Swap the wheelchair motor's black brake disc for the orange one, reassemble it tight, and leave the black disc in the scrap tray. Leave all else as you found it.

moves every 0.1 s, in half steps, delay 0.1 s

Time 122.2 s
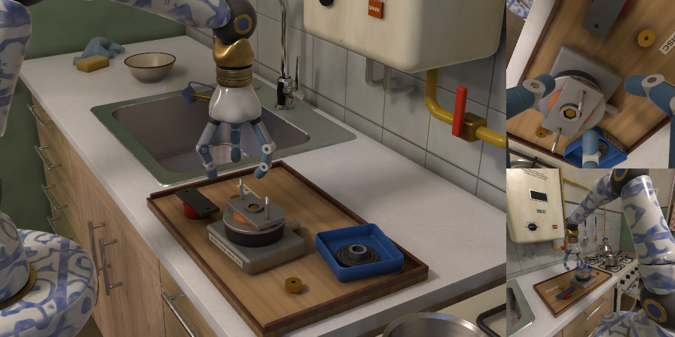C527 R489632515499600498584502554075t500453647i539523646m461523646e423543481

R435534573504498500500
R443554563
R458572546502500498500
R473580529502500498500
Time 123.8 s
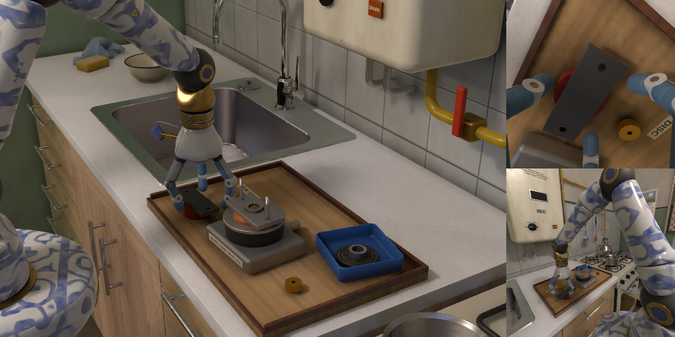C527 R474658532500600500584500554078t500453647i541524647m459524646e426546489

R500510500
hold
R500500500
Rt500503500i498498500m502498501
Rt500509500i493496500m507496501
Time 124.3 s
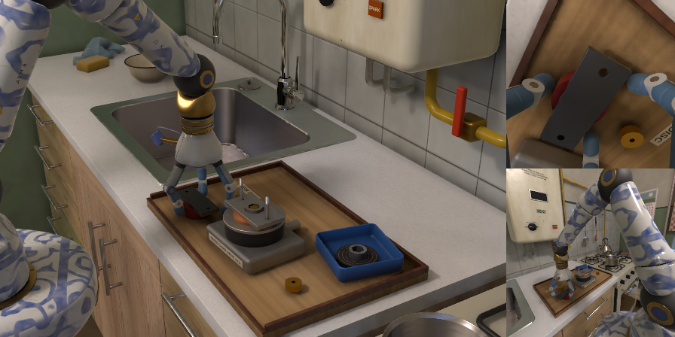C527 R474660532500600500584500554078t500453647i541524647m459524646e427547489

Rt500512500i490494500m510494500
Rt500501500i489494500m510494500
Rt500498500i489494500m511494500
Rt500497499i489494500m510494500
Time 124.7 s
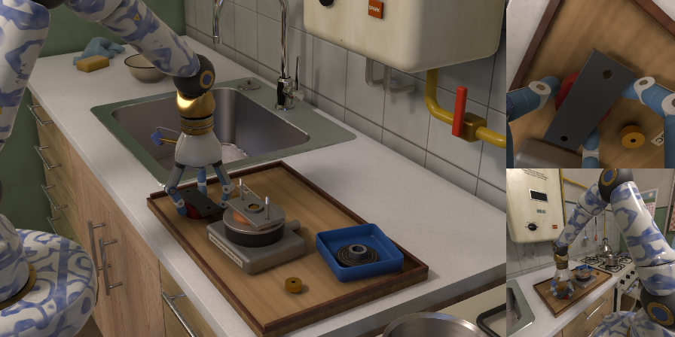C527 R473660532500600500584500554059t500458647i531518647m469518647e427547489

Ri489494500m511494500
Ri489493500m511493500
Ri489493499m511493499
Rt500506499i494496496m506496496
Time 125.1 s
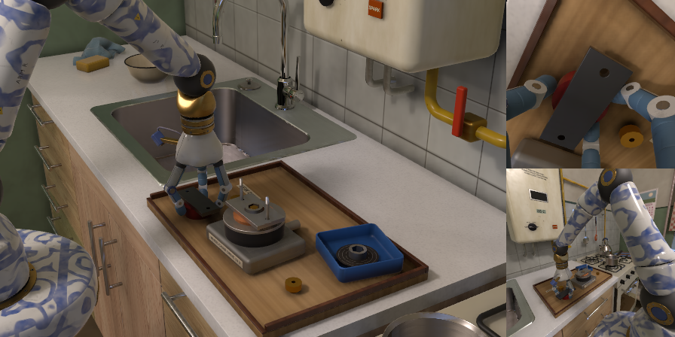C527 R474660532500600500584500554047t500455646i521513648m478513648e427547489

Rt500516497i485492491m515492491
Rt500525494i476487484m524487484
Rt500525494i474485484m526485484
Ri475484484m525484484
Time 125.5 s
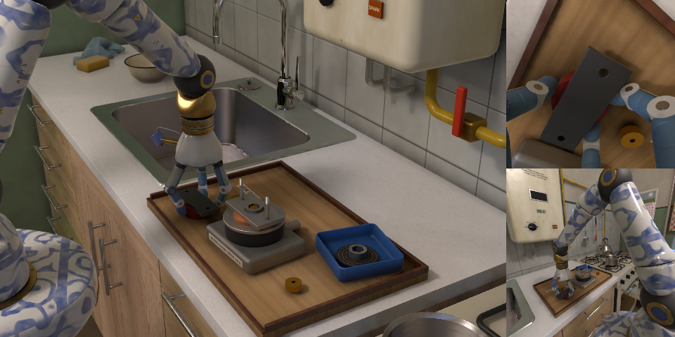C527 R474661532500600500584500554044t500458646i520512647m480513647e427547489

hold
Rm524483484
hold
R498496498
R498482498
R502464498
R508438492
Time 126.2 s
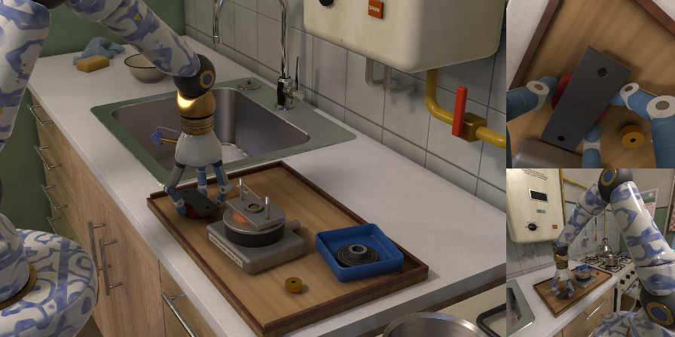C527 R473660532500600500584500554044t500458646i520512647m480513646e426546489

R515418483
R525408473
R534408462
R542412452500502502500m523483485
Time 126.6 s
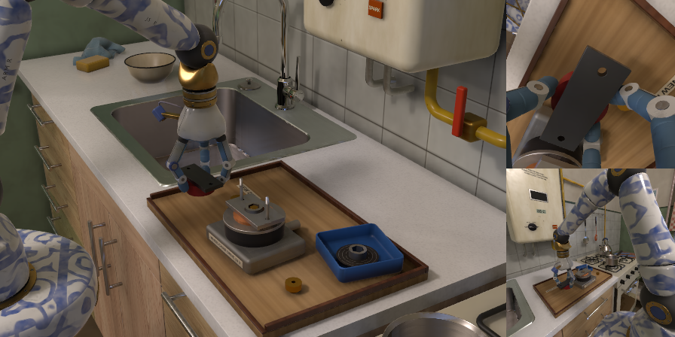C527 R477644529500600500584500554043t500458646i520512646m480513646e420543485

R548416446
R553424440
R557436435
R563458429
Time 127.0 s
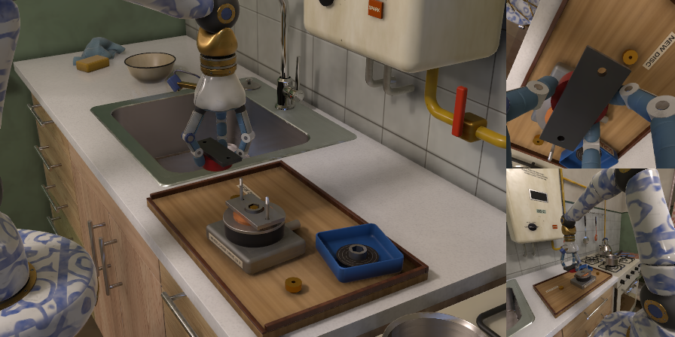C527 R486627518500600501584500554043t500457646i520512646m480513646e418542480

R563484427498502500500
R551524442
R532556463
R515560481
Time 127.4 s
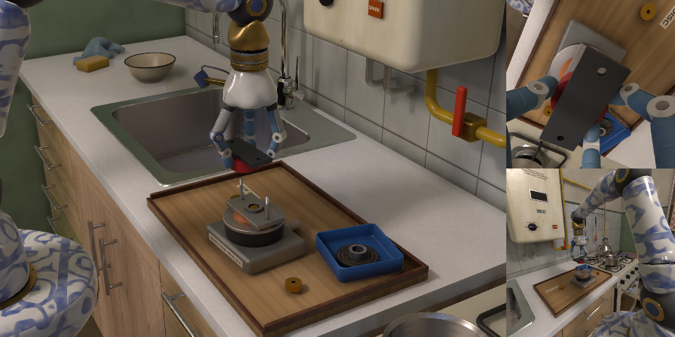C527 R498624504499600501585501553043t500457647i520512646m480513646e424544478

R504542494t500524493m523482485
R498520500
hold
hold
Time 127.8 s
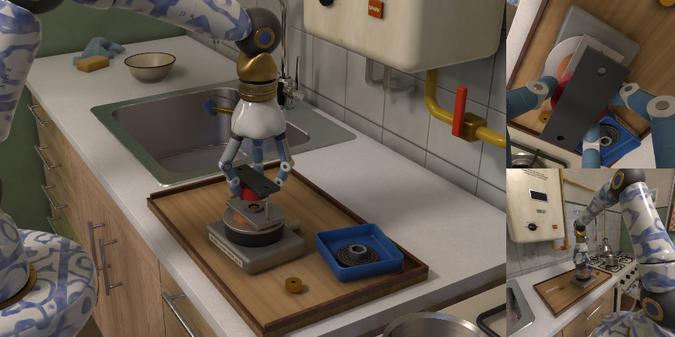C527 R501634502499600500585500553043t500457646i520512646m480512646e428545478

hold
hold
R500504500498502504500
R500512500496502506500
R502516502
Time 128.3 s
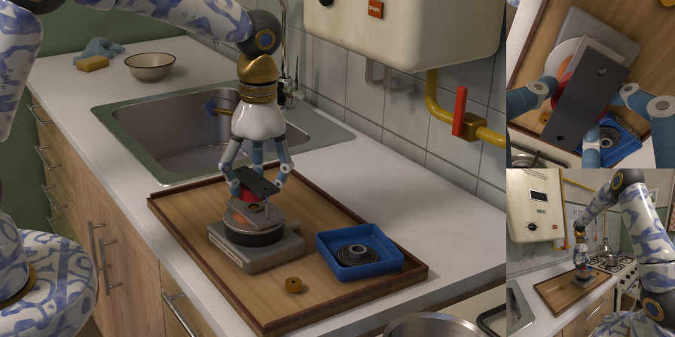C527 R500635502498600499585502552043t500457646i520512646m480512646e428546478

R500512502
R498506500
Ri476485486m522482486
hold
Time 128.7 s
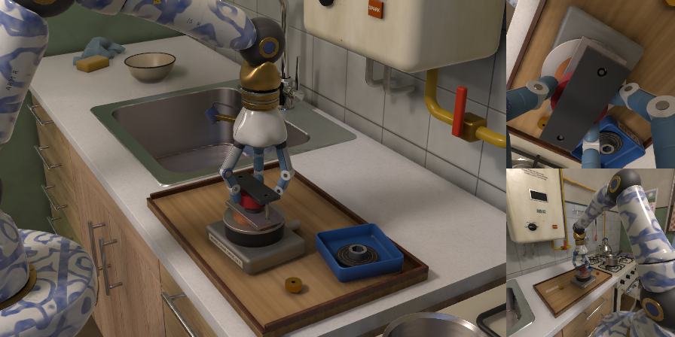C527 R501638502497600499585503552043t500457646i520512646m480512646e430547479

hold
R500504500
R500512500
R500516498
R500516498t500518495i482488490m518486490
